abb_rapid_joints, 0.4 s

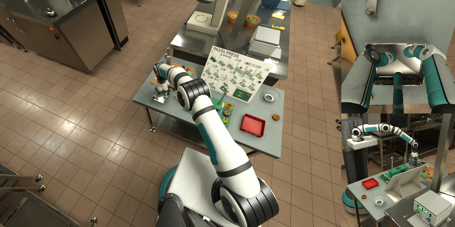R joints -47 73 51 0 56 -76, 542 521 51, 0 0 -100, -54 84 0, 54, tips 0 -19 147, 28 -9 149, 34 47 149, -17 23 149, -54 -18 149. Torso joints 722. Base. Camera 2 217 889, 43 19 -88, 41 -91 0
MoveAbsJ [-47.2,72.9,50.6,-0.2,56.4,-75.5], vmax, fine, tool0;
g_MoveTo 53.9;
Set_thumb [0.0,-18.9,147.2];
Set_index [27.9,-9.2,148.6];
Set_middle [34.0,46.5,148.8];
Set_ring [-16.8,22.9,148.8];
Set_little [-53.6,-17.6,149.2];
Set_torso [722.2];
Set_base [0.0,0.0,0.0];

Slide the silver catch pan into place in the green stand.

MoveAbsJ [-47.0,75.7,48.5,-0.2,55.8,-77.8], vmax, fine, tool0;
g_MoveTo 57.6;
Set_thumb [0.0,-16.9,146.7];
Set_index [15.9,-4.9,146.7];
Set_middle [46.5,64.1,146.2];
Set_ring [-9.5,13.2,147.4];
Set_little [-75.4,-24.4,146.0];
Set_base [0.2,0.1,0.0];
